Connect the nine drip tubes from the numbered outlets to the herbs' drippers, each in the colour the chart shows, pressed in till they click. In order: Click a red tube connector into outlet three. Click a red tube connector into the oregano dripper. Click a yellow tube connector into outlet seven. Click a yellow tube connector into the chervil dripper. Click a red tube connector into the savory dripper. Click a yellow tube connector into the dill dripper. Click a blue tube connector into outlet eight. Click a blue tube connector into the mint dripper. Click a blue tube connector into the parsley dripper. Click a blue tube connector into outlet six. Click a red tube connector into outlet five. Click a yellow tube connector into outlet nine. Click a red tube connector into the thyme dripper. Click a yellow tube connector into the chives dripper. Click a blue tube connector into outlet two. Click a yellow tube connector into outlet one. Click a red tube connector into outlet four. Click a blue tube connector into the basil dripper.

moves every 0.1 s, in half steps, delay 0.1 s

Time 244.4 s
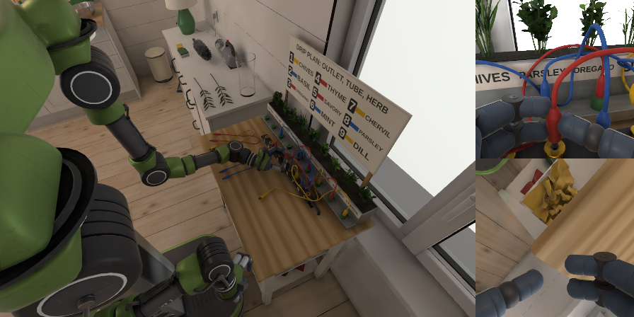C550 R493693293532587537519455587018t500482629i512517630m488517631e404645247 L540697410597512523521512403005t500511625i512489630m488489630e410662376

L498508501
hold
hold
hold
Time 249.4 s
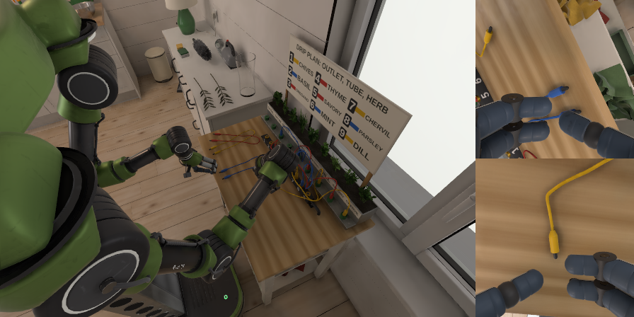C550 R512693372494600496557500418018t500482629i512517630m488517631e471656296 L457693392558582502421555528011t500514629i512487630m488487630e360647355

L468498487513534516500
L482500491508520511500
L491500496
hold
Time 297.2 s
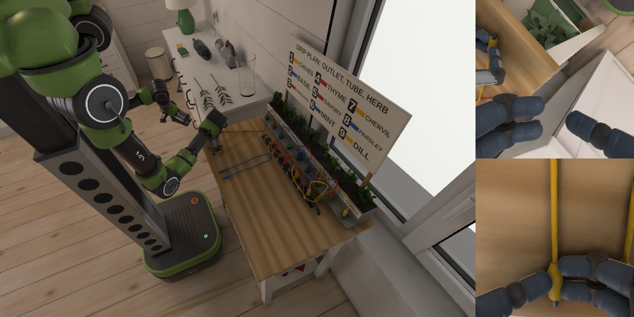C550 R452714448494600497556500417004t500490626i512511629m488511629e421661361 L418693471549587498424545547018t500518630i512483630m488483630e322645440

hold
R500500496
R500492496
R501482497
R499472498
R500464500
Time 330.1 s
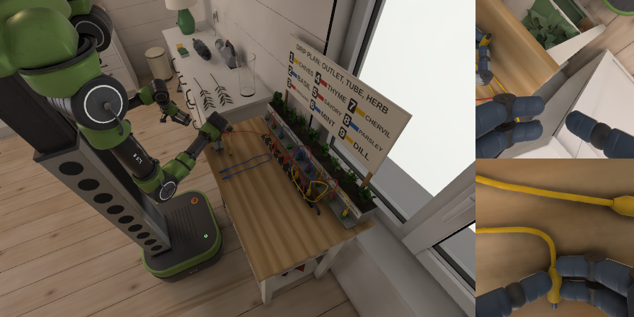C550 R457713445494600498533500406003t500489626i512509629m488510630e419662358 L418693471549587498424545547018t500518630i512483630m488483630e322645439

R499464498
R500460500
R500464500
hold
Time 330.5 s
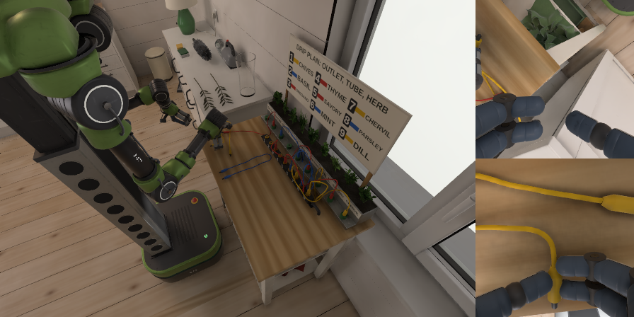C550 R457707445493600498533500406003t500489626i512510629m488510630e419662358 L418693471549587498424545547018t500518630i512483630m488483630e322645439

R499490498
hold
hold
hold
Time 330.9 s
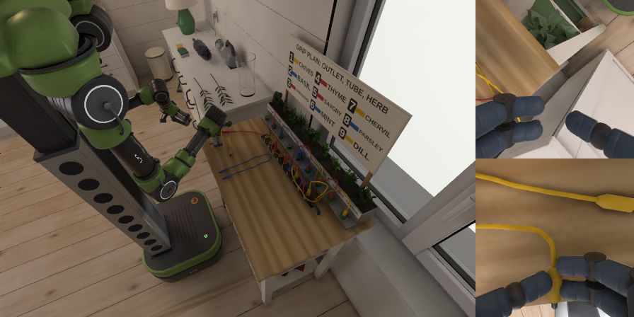C550 R457705445493600498533500406003t500490626i512510629m488510630e420662358 L418693471549587498424545547018t500518630i512483630m488483630e322645440

R499470498506494494500
R499438498514490488500
R503402494522484477500
R516388487528484472500
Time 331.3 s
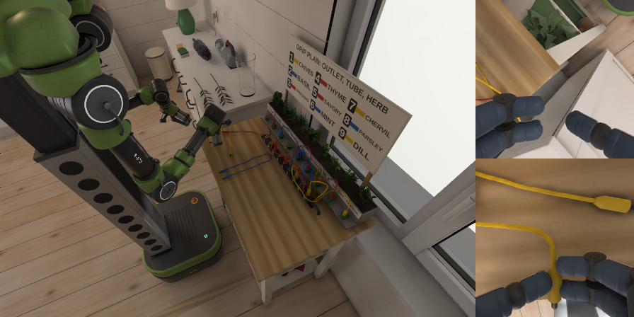C550 R457701445496600501535502407003t500490626i512510629m488510630e419662357 L418693471549587498424545547018t500518630i512483630m488483630e322645439

R545392478528488467500
R576408469523494467500
R604434461516500471500
R618454458509506475500
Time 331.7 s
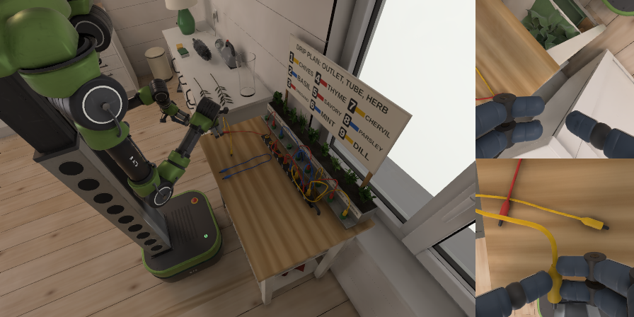C550 R466682442516597518544510411003t500490626i512510629m488510630e416662353 L418693471549587498424545547018t500518630i512483630m488483630e322645439

R626468456506508477500
R629476457501508477500
R633480461499504478500
R633482466498502479500
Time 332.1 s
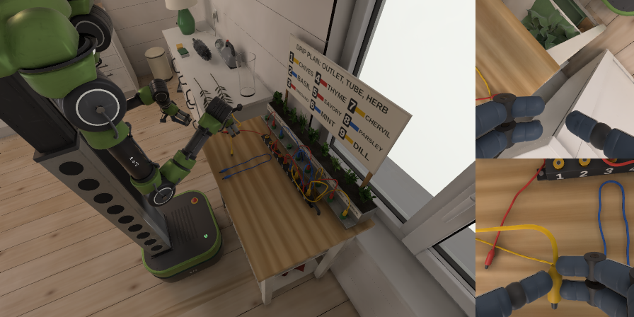C550 R485676435528594521542508409003t500490626i512510629m488510630e419662355 L418693471549587498424545547018t500518630i512483630m488483630e322645439

R636484475497500481500
R637486484495498482500
R639490497493494486500
R634494506494490485500
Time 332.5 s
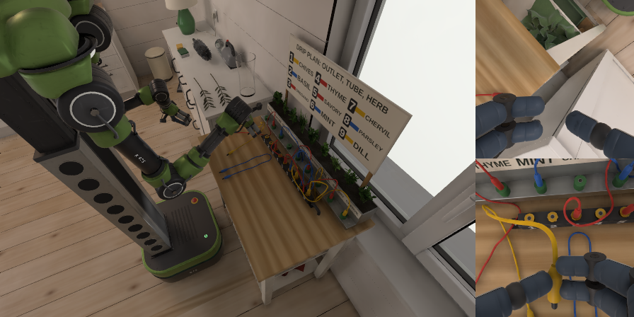C550 R508674431538591519542502409003t500490626i512510629m488510630e429660361 L418693471549587498424545547018t500518630i512483630m488483630e322645439

R619498512505490475500
R599504511518492461500
R580510510527494445500
R570518508532498433500
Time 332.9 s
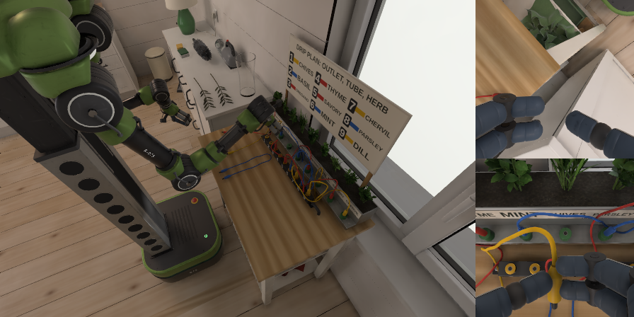C550 R530674432548585523547497412003t500490626i512510629m488510630e441657366 L418693471549587498424544547018t500518630i512483630m488483630e322645440

R564532509531500427500
R558546508529502426500
R541554505529500430500
R523554501531498434500
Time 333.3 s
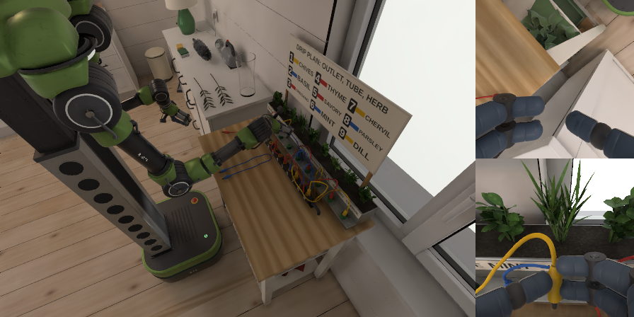C550 R543677435575555537547495412003t500490626i512510629m488510630e433660361 L418693471549587498424545547018t500518630i512483630m488483630e322645440

R508550498529500439500
R503548496525508444500
R502550495515512456500
R503550496507510471500
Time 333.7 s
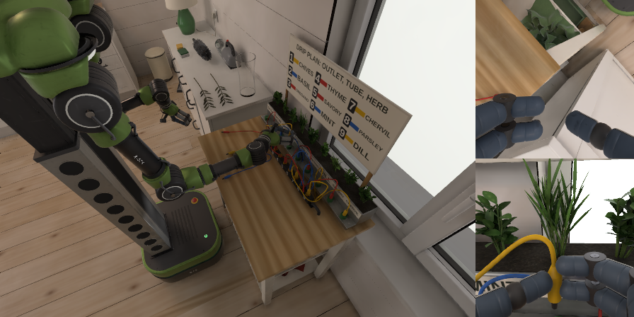C550 R547685436588518543545493411003t500490626i512510629m488510630e429661359 L418693471549587498424544547018t500518630i512483630m488483630e322645439

R502538499501506486500
hold
hold
hold
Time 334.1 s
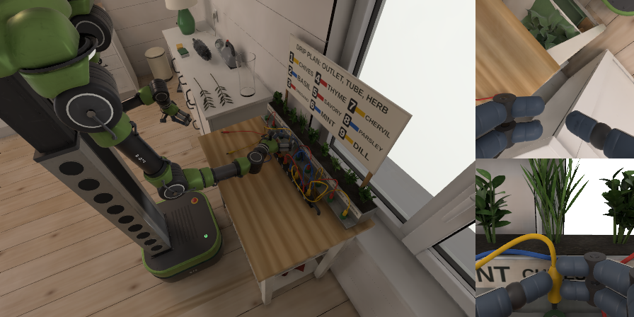C550 R547692435592506539539490409003t500490626i512510629m488510630e430660360 L418693471549587498424544547018t500518630i512483630m488483630e322645440

hold
hold
hold
hold
hold
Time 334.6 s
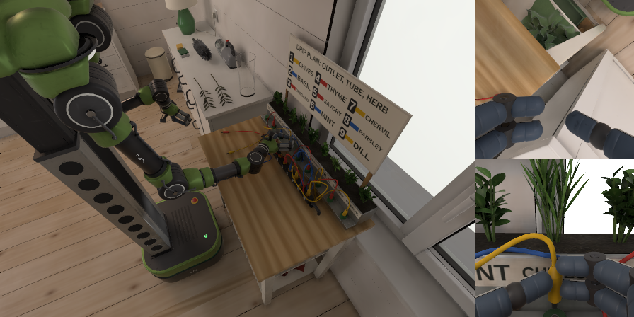C550 R547692435592506539539490409003t500490626i512510629m488510630e430660360 L418693471549587498424544547018t500518630i512483630m488483630e322645439

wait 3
R500498500
hold
hold
R495504498501500497500
R491510496
R492512498
R496510497502500499500
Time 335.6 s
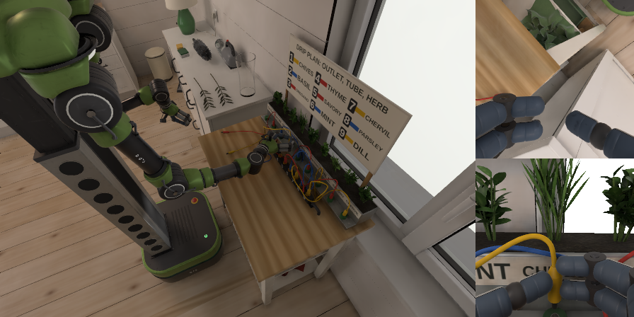C550 R547693435592505539539490409003t500490626i512510629m488510630e430660360 L418693471549587498424544547018t500518630i512483630m488483630e322645439

R502510499
R504508500
R504508503
R501508502
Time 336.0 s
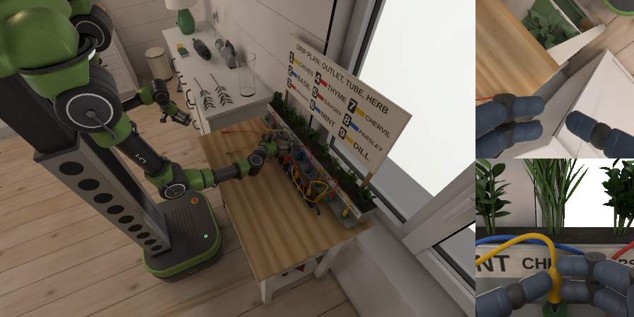C550 R547695435592504539539490409003t500490626i512510629m488510630e431660361 L418693471549587498424544547018t500518630i512483630m488483630e322645440

R500510500
R499510498
hold
R499508498
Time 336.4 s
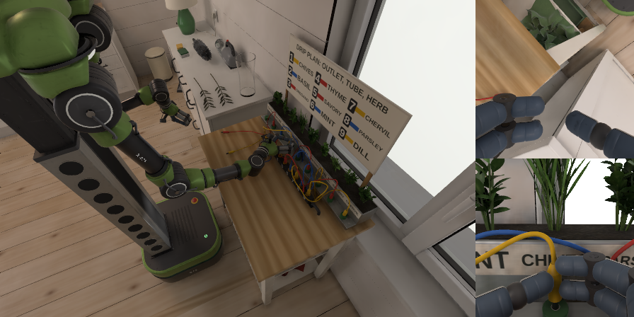C550 R547696436592504539539490409002t500490625i512509630m488510630e432660361 L418693471549587498424545547018t500518630i512483630m488483630e322645440

hold
hold
hold
R497504499505500497500
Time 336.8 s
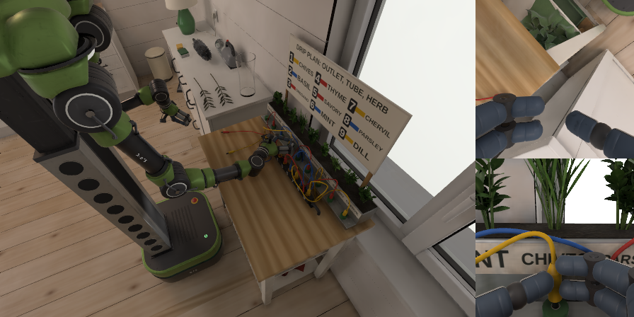C550 R547696436592504539539490409002t500490625i512509630m488510630e432660361 L418693471549587498424545547018t500518630i512483630m488483630e322645440

R496504497512500493500
R496504497513500491500
R495502496512500489500
R496500497508500489500
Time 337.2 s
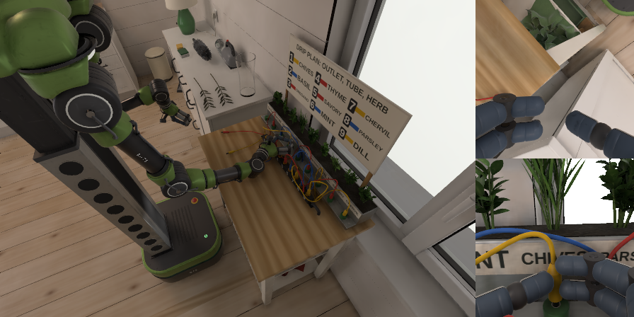C550 R547696435592498539539494408002t500490625i512509630m488510630e433660361 L418693471549587498424544547018t500518630i512483630m488483630e322645440

R496502497506500490500
hold
hold
R497502499
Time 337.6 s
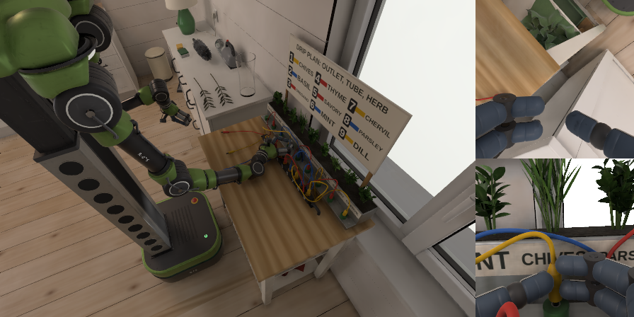C550 R547696435592492539539495408002t500490625i512509630m488510630e434659362 L418693471549587498424545547018t500518630i512483630m488483630e322645439

hold
hold
R497506499
R497512499
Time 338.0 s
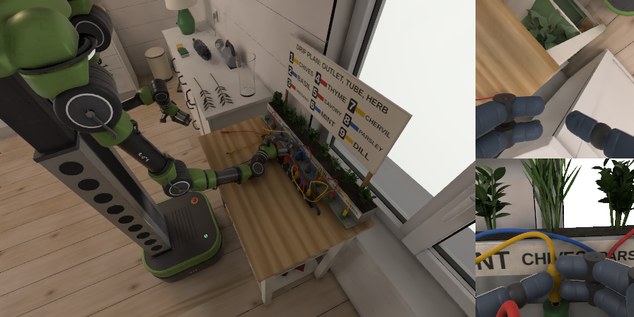C550 R546696435592492539539495408002t500490625i512509630m488510630e434659362 L418693471549587498424545547018t500518630i512483630m488483630e322645439

R497516499
R497520499
R497524499
R497526499
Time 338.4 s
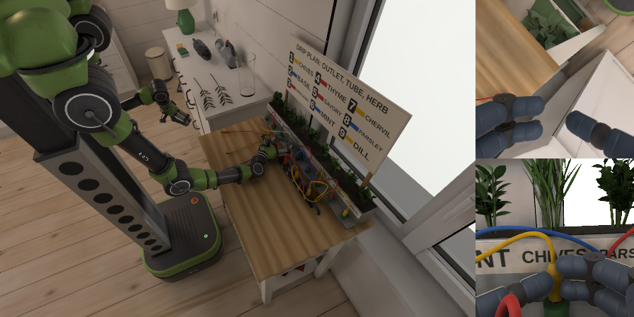C550 R546697435592492539539495408002t500491625i512509631m488510630e435659363 L418693471549587498424545547018t500518630i512483630m488483630e322645440

hold
hold
hold
R497508499500500500500
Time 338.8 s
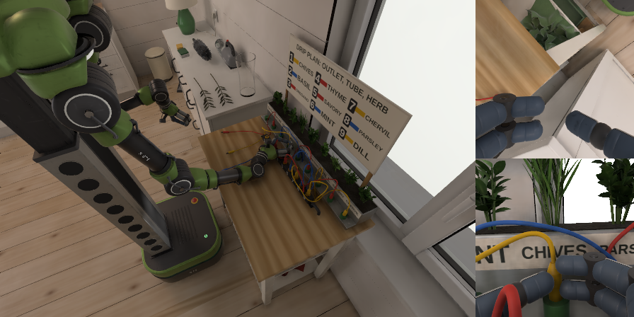C550 R546698435592492539539495408002t500491625i512509631m488510630e436659363 L418693470549587498424545547018t500518630i512483630m488483630e322645440

R499498498i500487492m500485492
R500496500t500508496i500492494m500490495
Rt500499501i500501498m500499498
Rt500492504i500507500m500506500
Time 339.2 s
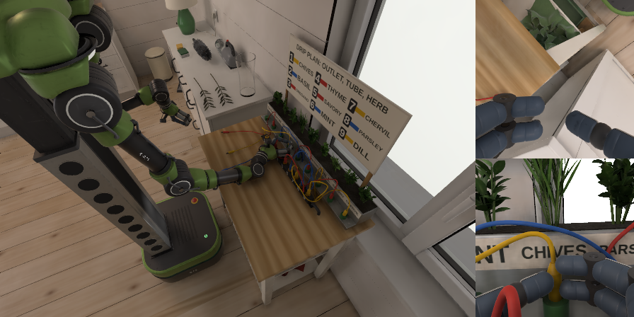C550 R546698435592492539539495408003t500490626i512509631m488510630e435659363 L418693471549587498424544547018t500518630i512483630m488483630e322645439

Rt500491504i500508500m500507500
R500498500t500491504m500507501
Rt500496501i500503500m500503500
Rt500499500
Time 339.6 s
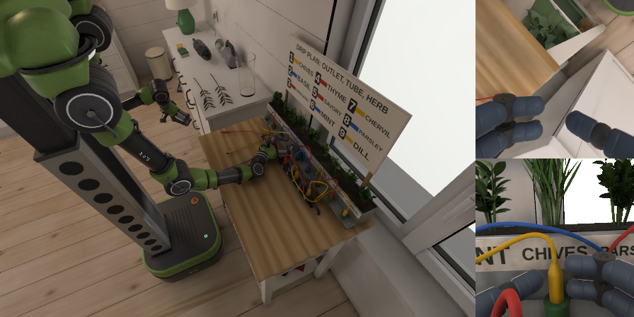C550 R547698435592492539539495408019t500481630i512517631m488517631e435659363 L418693471549587498424545547018t500518630i512483630m488483630e322645439

R496498497t500501500m500499500
R491498496t500501500
R486496494
R477494492
R474492489t500504500i500496500m500496500
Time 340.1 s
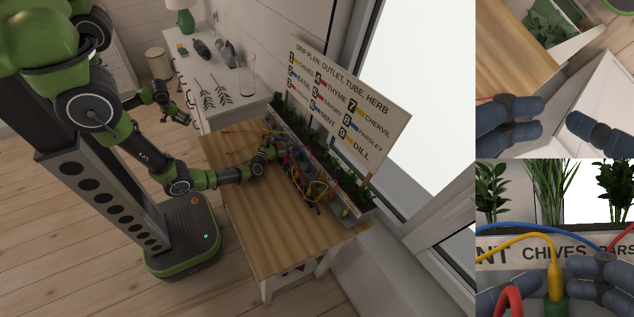C550 R546698435592492539539495408018t500482630i512517630m488517630e434659362 L418693471549587498424544547018t500518630i512483630m488483630e322645440

R471488488t500505500i500495500m500495500
R473484487t500505500i500495500m500495500
R476478488t500505500i500495500m500495500
R478474489t500505500i500495500m500495500
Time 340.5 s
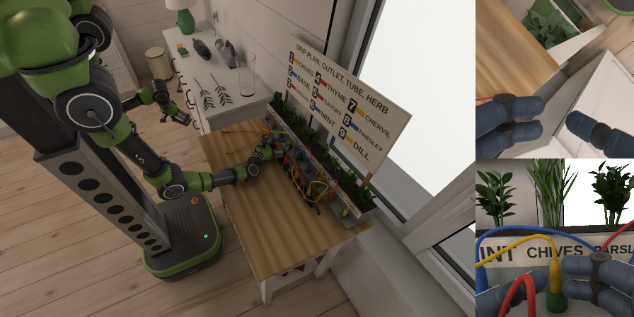C550 R541696433592492539539495408010t500486630i512513630m488513631e429661359 L418693471549587498424544547018t500518630i512483630m488483630e322645439

R481462490501496502500t500505500i500495500m500495500
R478450489502492508500t500506500i500495500m500495500
R460432480498484522500t500506500i500495500m500495500
R438420472493478533500t500506499i500495500m500495500
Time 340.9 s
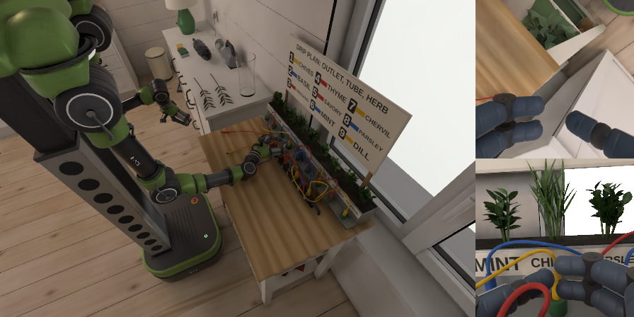C550 R538690431591493541541496409000t500492630i512507631m488507631e423661356 L418693471549587498424544547018t500518630i512483630m488483630e322645439

R411426461481482546500t500505499i500495500m500495500
R396446453471490556500t500503498i500498499m500498499
R391468447461506564500t500510493i500493495m500493495
R395484443459518564500t500516487i500488491m500488491
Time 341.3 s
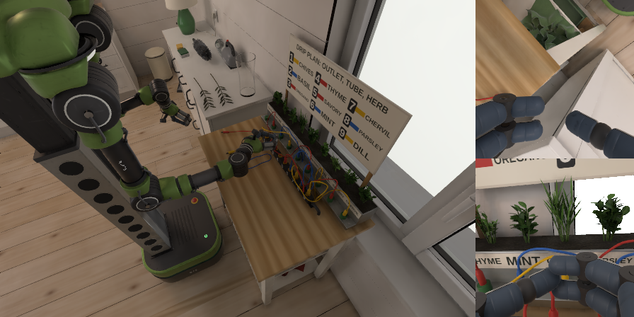C550 R525679426585518550551499414000t500495631i512504631m488504632e408661349 L418693471549587498424545547018t500518630i512483630m488483630e322645439

R410496441454516540500t500499500i500501500m500501500 L512500505499488494500
R425504444449500507500i500501501 L528500510497472486500
R436510448444482480500t500496501i500502501 L550500517492454477500
R442516451442468467500t500500499i500499500m500499500 L565502520489440472500
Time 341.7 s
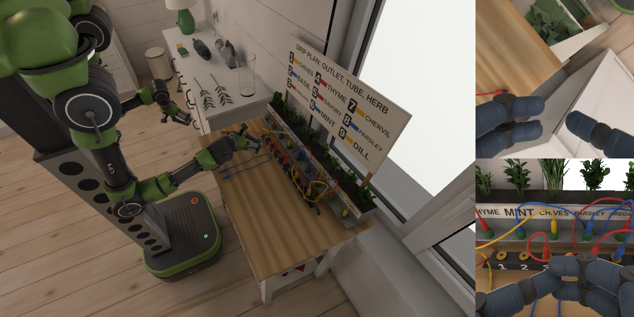C550 R508678416579551535546488412000t500496629i512504630m488504631e396659343 L420693471552585500422547542018t500518630i512483630m488483630e322645440

R444518450440462464500i500500499m500499500 L580502501482432466500
R448522448439458467500i500499499m500499499 L591502470476432463500
R449524446438456469500t500501500i500499500 L589502433468432465500
R450524445438456472500i500499500 L580502403459434470500
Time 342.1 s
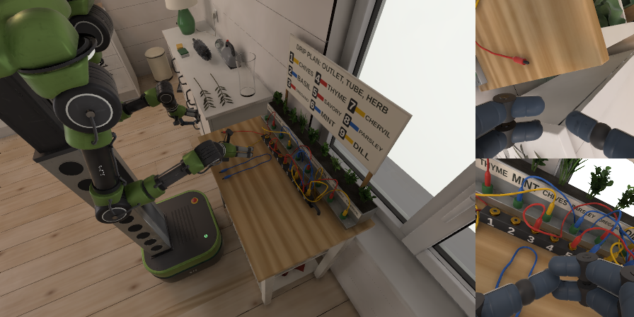C550 R499681408582546534556451434000t500495629i512504630m488504631e387656338 L433693472564575515423564508018t500518630i512483630m488483630e327649445

R449524443437454475500 L566502386453434475500
R449524441437452479500 L555502382448436482500
R449524439439450483500 L550500385447434490500
R448526439439450487500 L547500392446434497500
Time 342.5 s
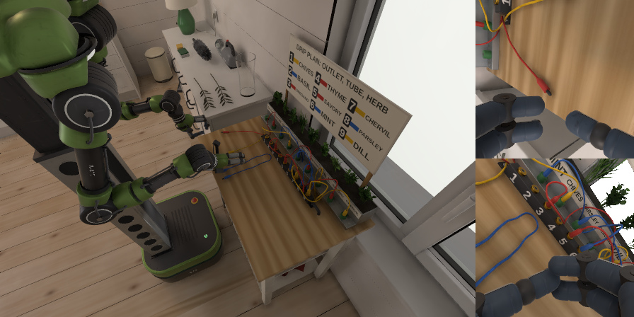C550 R490685398579547540559424473000t500495629i512504630m488504630e378652335 L446693455568569524440571463018t500518630i512483630m488483630e334653460

R445524439439448492500 L543498398446434504500
R443524440438448494500 L543498405447434510500
R441520441438446499500 L541498410449434515500
R438518442440444502500 L539498416449434520500
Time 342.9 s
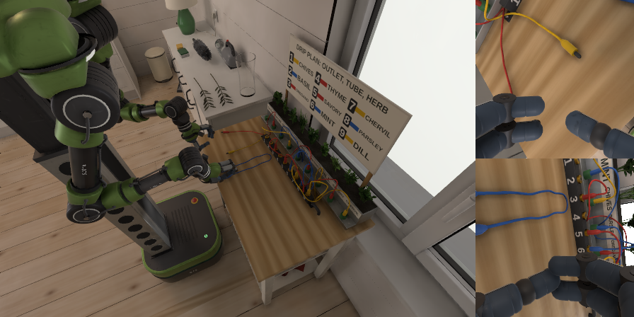C550 R479690387568559544553419526000t500495629i512504630m488504630e370648335 L454694436555579527466550420018t500518630i512483630m488483630e352659462

R437512450445442507500t500498500i500502500m500501500 L539498420451436524500
R435508455447440510500t500493500i500507500m500507500 L538498423453436527500
R438504465454442511500t500488500i500512500m500512500 L538498426455436531500
R442500472458446511500t500489500i500511500m500511500 L537500428456436537500
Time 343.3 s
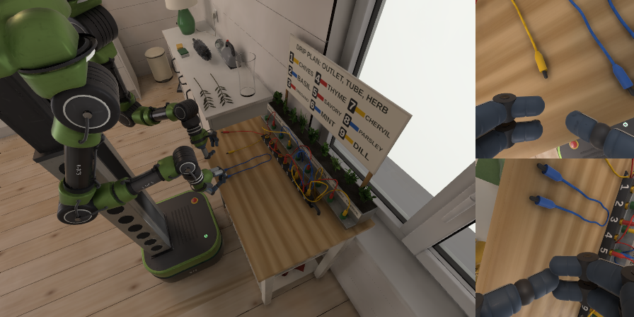C550 R469692379552573543542434562000t500493629i512506630m488506630e368646333 L460694424537591521492526404018t500518630i512483630m488483630e363661458

R453500480467456511500 L535504434460440539500
R463498486475464509500 L533506439463444542500
R477500492483476507500 L527516452470452538500
L518526466478462532500
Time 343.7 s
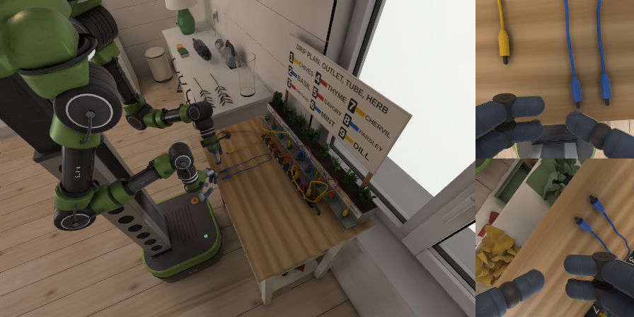C550 R460693374536585539524451584017t500483629i512516630m488516630e369645328 L465695412509599507525505403018t500518630i512483630m488483630e378662453

Rm500501500 L509526482486476521500
R498498501
L499506498497496504500
hold
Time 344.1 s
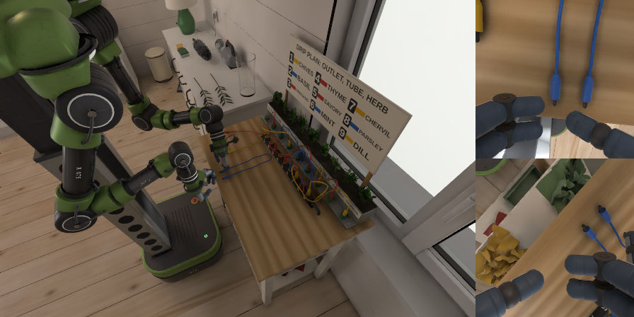C550 R459693374532587537520455587018t500482629i512517630m488517630e369645327 L467699407494600497541500409018t500518630i512483630m488483630e384661451

hold
hold
L504518503499498498500
L507536505499496498500
L508550507500494500500
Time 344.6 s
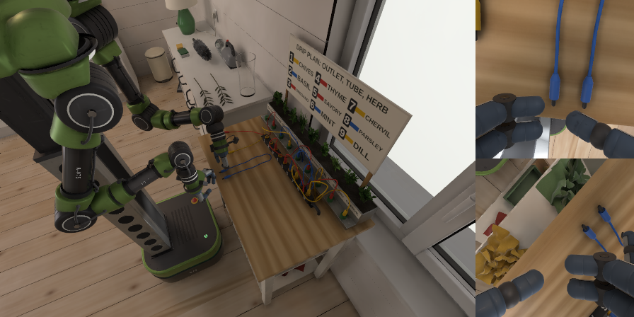C550 R459693374532587537520455587018t500482629i512517630m488517630e369645327 L468699407493600497542500409018t500518630i512483630m488483630e384661451

L506552506500494500500
L502546504
L499540503
L498534501
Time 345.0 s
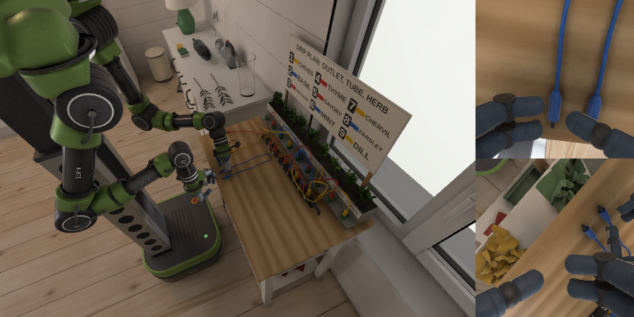C550 R459693374532587537520455587018t500482629i512517630m488517630e369645327 L469708408493600497544500410018t500518630i512483630m488483630e383661451

L498530501
L498522501
hold
hold
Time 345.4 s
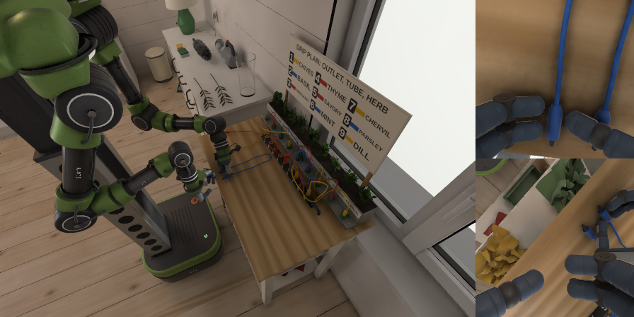C550 R459693374532587537520455587018t500482629i512517630m488517630e369645327 L469713408494600497545500410017t500517629i512483630m488483630e383661451

Lt500497501i500504500m500504500
Lm500505500
Lt500496501i500504500
Lt500496501i500505500m500505500
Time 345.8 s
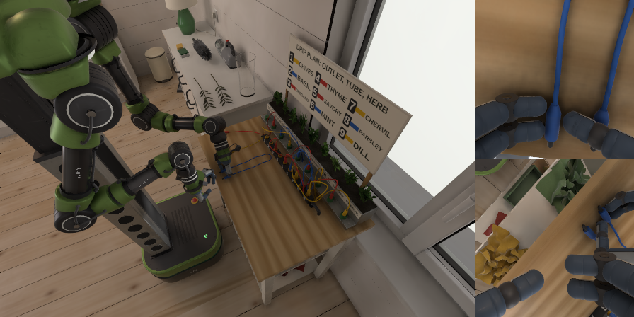C550 R459693374532587537520455587018t500482629i512517630m488517630e369645327 L469713407494600496544499410011t500514628i512486630m488487630e383661452

L497506504t500496501m500505500
Lt500501501i500499500m500501500
Lt500495497i500504498m500505497
Lt500488491i500509494m500510493
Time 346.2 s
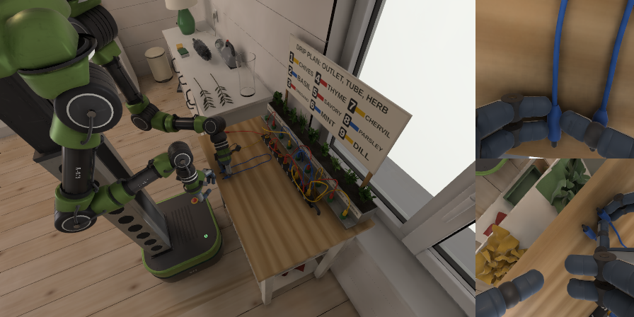C550 R459693374532587537520455587018t500482629i512517630m488517630e369645327 L469713408494600496544499410008t500513629i512488631m488488631e383661451

Lt500484488i500513492m500513491
Lm500513492
L498504501t500486491i500512494m500513493
hold
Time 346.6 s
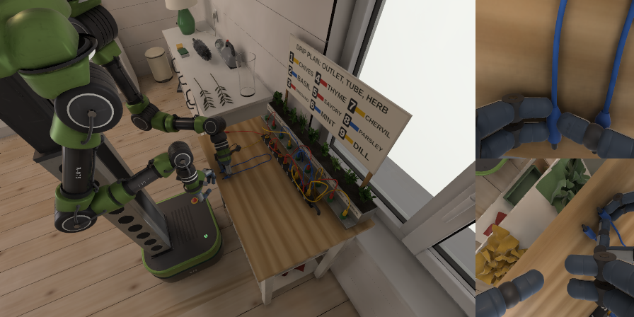C550 R459693374532587537520455587018t500482629i512517630m488517630e369645327 L469713408494600497545500410004t500510626i512489629m488489629e383661451

L498502501
L498494501
L496486502
L498476501
L498468501
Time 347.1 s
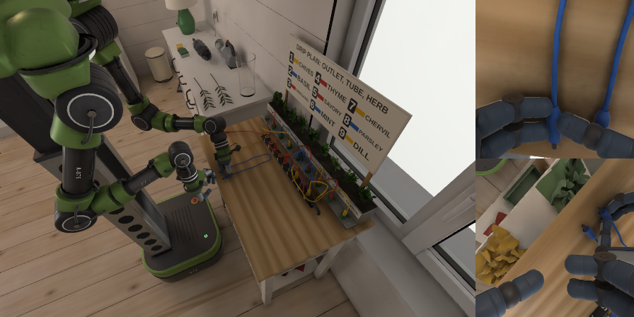C550 R459693374532587537520455587018t500482629i512517630m488517630e369645327 L469712408494600497545500410004t500510626i512489629m488489630e383661451

L500462500
L498460501
L498470501
L498484501
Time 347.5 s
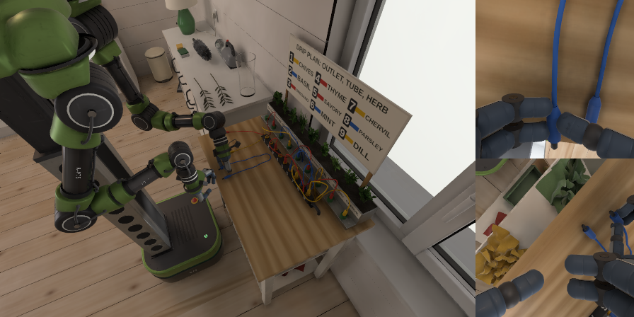C550 R459693374532587537520455587018t500482629i512517630m488517630e369645327 L469706408494600497545500410004t500510626i512489629m488489630e383661451

hold
hold
hold
L497466499499508489500
L498432501499516478500
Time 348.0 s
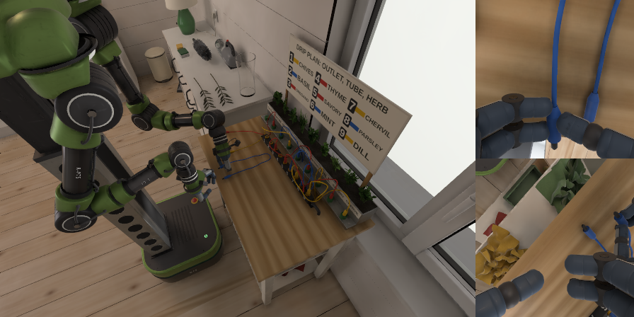C550 R459693374532587537520455587018t500482629i512517630m488517630e369645327 L469705408494600497545500410004t500510626i512489629m488489630e383661451

L506396506500526462500
L517382516503530451500
L549390533507530449500
L579414551511526456500
